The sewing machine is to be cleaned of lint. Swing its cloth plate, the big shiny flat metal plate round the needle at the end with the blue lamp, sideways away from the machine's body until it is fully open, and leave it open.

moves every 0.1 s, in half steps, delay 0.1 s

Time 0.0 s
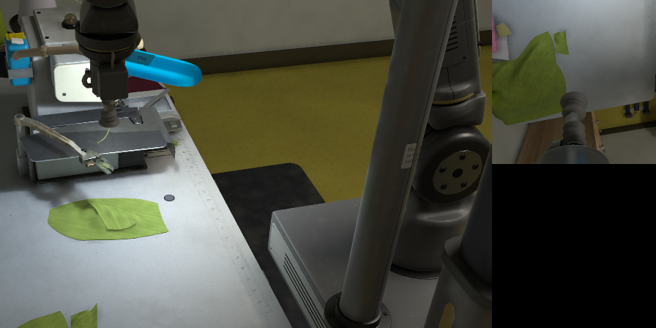C535 R468628449500600500594500533040e553565465

hold
B496500500
B486500500
B472500500
B458499499
B449499499
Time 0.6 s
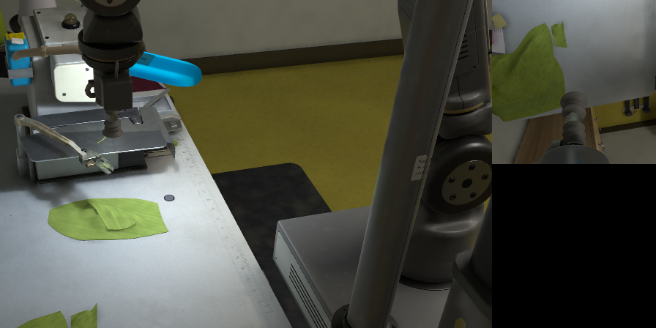C535 R473628436500600500594500533040e557565454

B443500499
B440499500
B441499500
B446499499
B454499499
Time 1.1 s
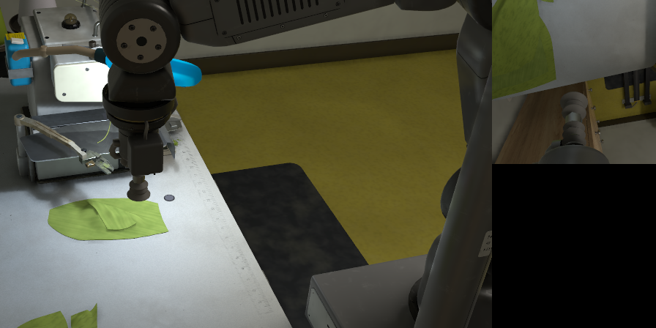C535 R483628409500600500594500533040e568565425

B465500499
B478500500
B491500500
hold
hold
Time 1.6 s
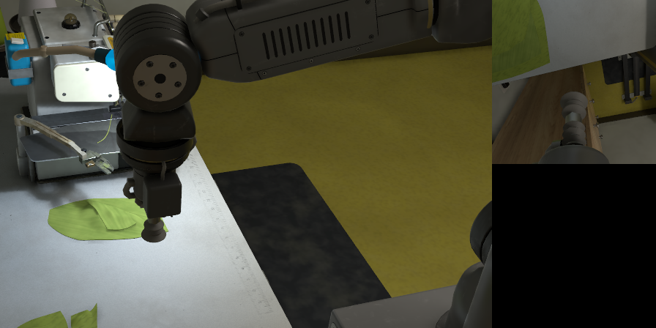C535 R487628399500600500595500533040e572565414

hold
hold
hold
R516502523497500508500
R534506547493500517500
R542510574493500522500
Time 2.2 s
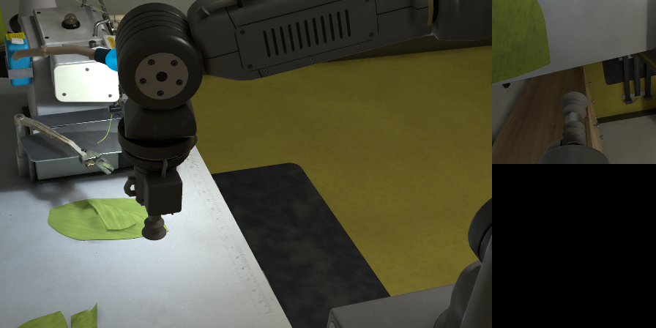C535 R489629402496600499594505533040e578563417

R537516592494500520500
R532520603492500519500
R528522606492500519500
R523522605494500520500
R522524604494500520500
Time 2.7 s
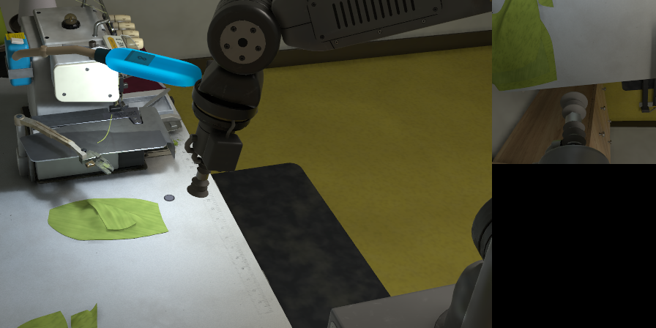C535 R498634428476597491591525532040e594561422

R519526604494500520500
R514526604494500520500
R513526605495500518500
R512526604494500520500
R512528604494500520500
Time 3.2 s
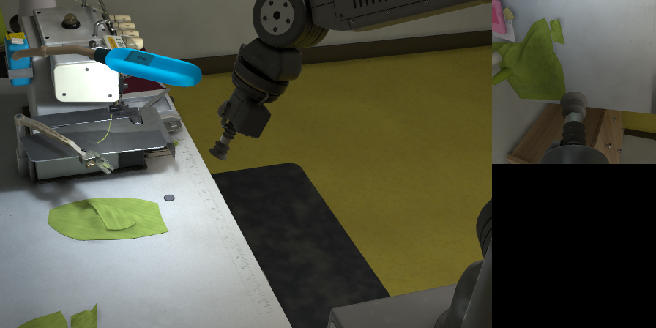C535 R503641458459590485585544529040e591561425

R510530606494500520500
R509530605494500520500
R507532604494498520500e418522536
R506532603495498521500e413530547
R503534603495500521500
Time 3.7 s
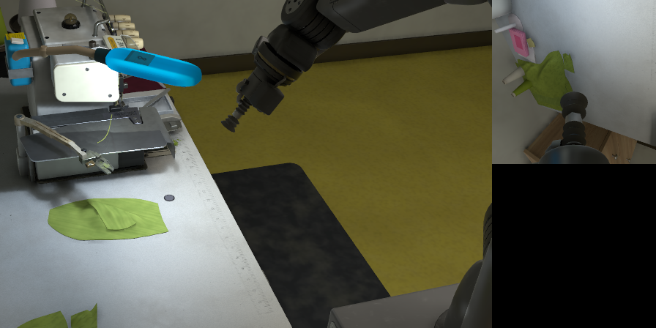C535 R505649487443579479575561526040e571566434

R504536604494500520500
R501538602494500520500
R498540603493500522500
R498542600493500522500
R496546599494502520500
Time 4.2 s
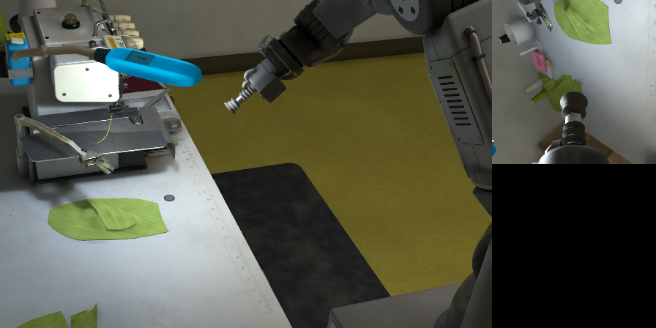C535 R506660515429565474562576522040e555582459

R491548595494502520500e480584590
R484558591494500520500e487594588
R478564579494500520500e497598583
R476562554493502522500e502586564
R473552525494502520500
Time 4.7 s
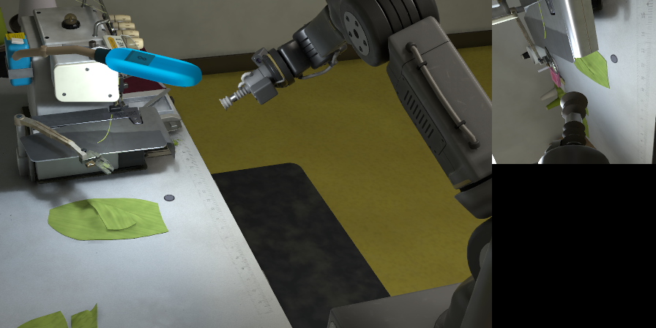C535 R502675539418549470546587516040e553607482

R482530509
R494510501
R498500499499500502500
hold
hold
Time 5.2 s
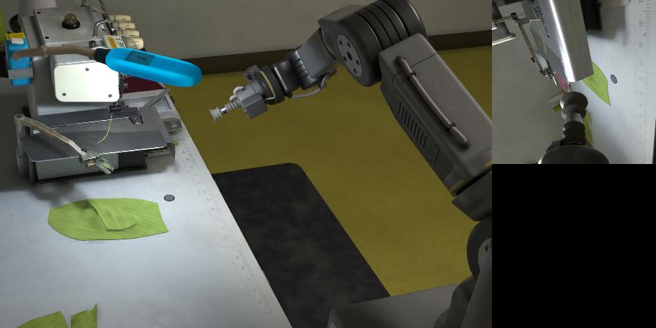C535 R499681541415542469540591514040e553612485

hold
hold
R483514508497500508500
R464530517494500520500
R451540520492500523500
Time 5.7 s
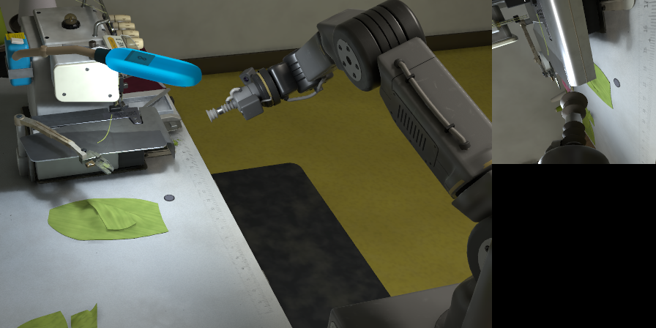C535 R495684543412535468533594512040e554618488

R442536514492500523460
R443528502493500522500
R450520495495500518500
R462510491498502511500
R476506493
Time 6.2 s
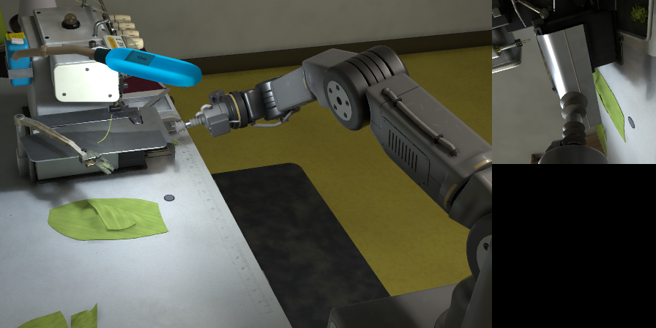C535 R481691544407518467517598506000e553635491

R483504493
R486504495
hold
hold
R500500493500502500500
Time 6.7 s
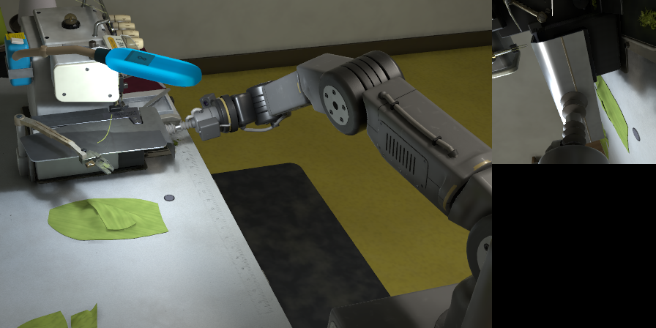C535 R479691543407518467516598506000e552636491

R504500483500508500500e488468489
R508500470500514500500
R510500456500520500500
R509500448500524500500
R509500441498526499500
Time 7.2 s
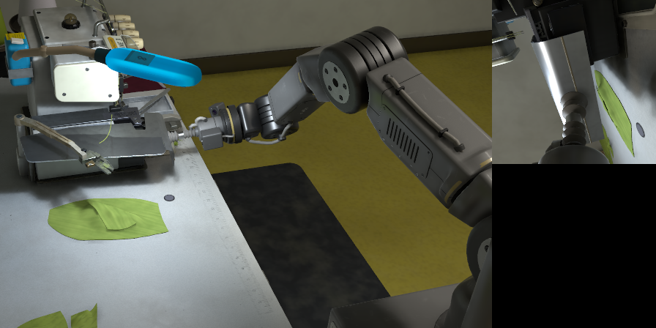C535 R481691534403517482517599504000e550620486

R505498436498528499500e491432463
R501498433500530500500e488440461
R498498431500530500500
R493498432498530499500
R489500434500530500500
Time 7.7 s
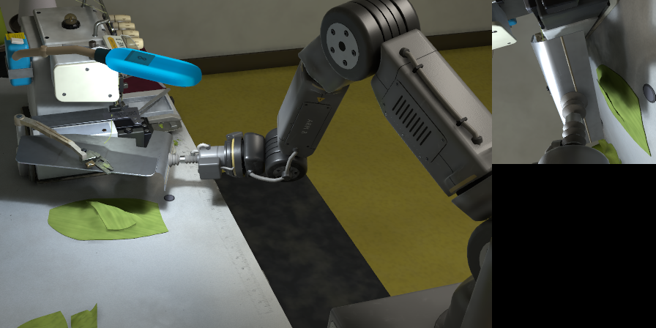C535 R482691517402518510517598498000e548605476

R486500438499528502500
R485500444500526500500
R485500454500522500500
R487500462500518500500
R489500471500514500500
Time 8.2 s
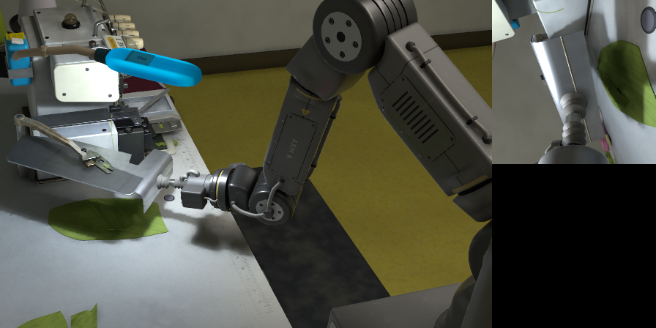C535 R479691503407517533516599495000e543599467

R490500479498508499500
R493500488498504499500
R497500493
R496500495
hold
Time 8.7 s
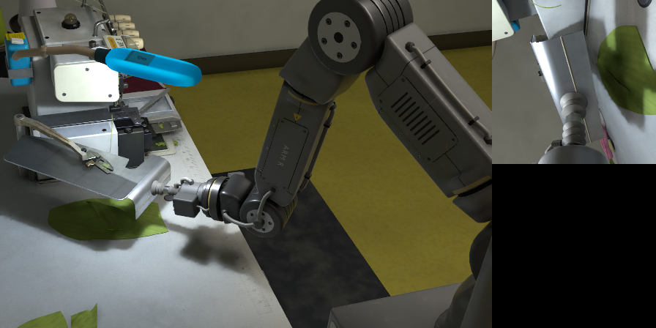C535 R478691500409518537516598493000e542599465

hold
hold
hold
hold
R497500493499500502530
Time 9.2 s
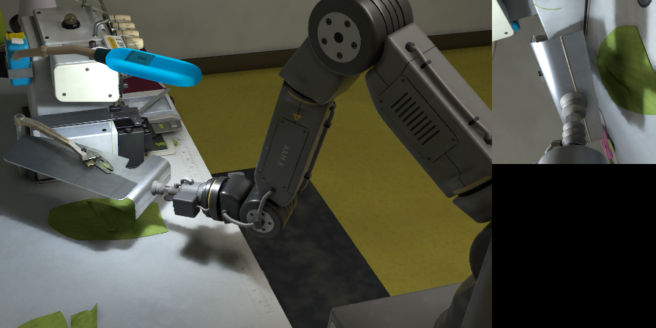C535 R478691500409518537516598493000e542599465

R498500492
R500500490500498500500
R503498488
R518496491
R535492487
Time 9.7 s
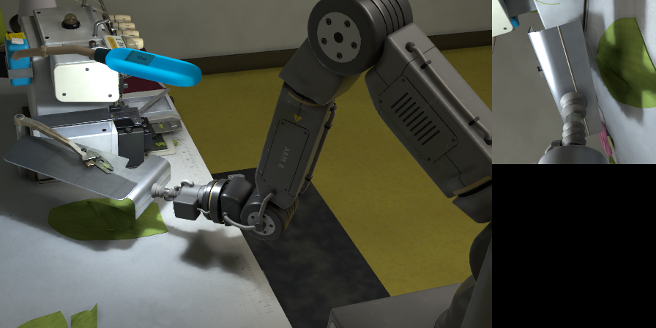C535 R479691498409517537516598493040e543598465

R556484489
R571476495
R569470505
R554472513
R531482511
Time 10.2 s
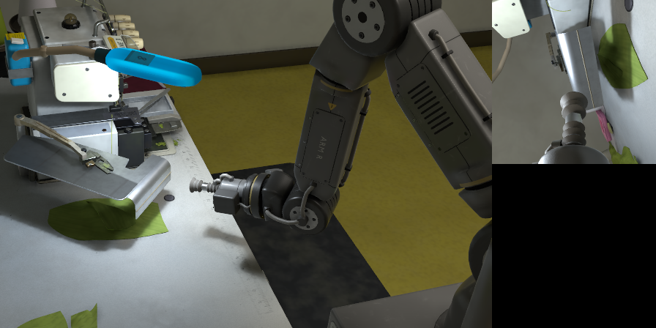C535 R496684497409517537516598493040e551590465

hold
hold
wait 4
R499500502
hold
hold
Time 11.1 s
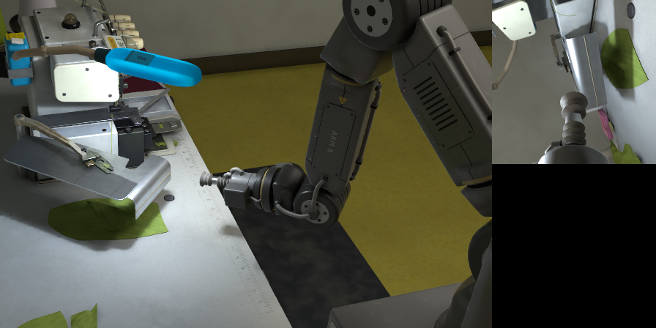C535 R497683498409517537516598493040e551589465

hold
hold
hold
hold
hold
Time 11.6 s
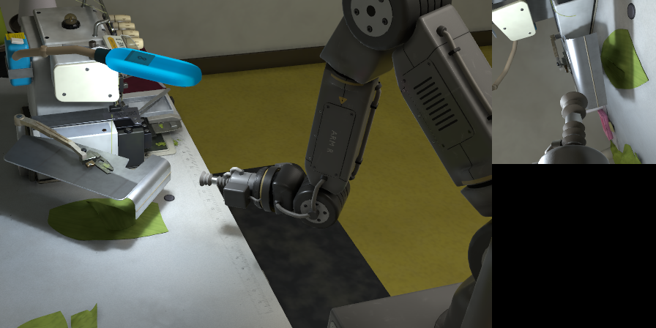C535 R497684498409517537516598493040e551589465

hold
hold
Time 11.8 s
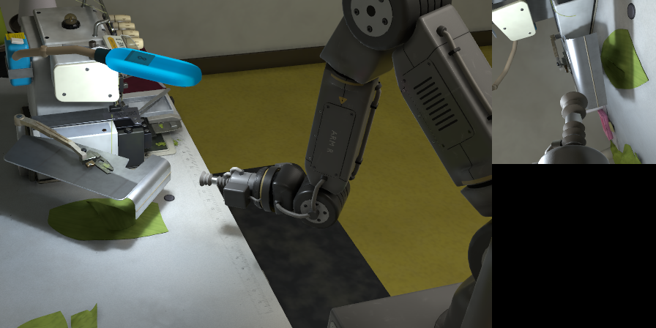C535 R497684498409517537516598493040e551589465

hold
hold
hold
hold
hold
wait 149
done
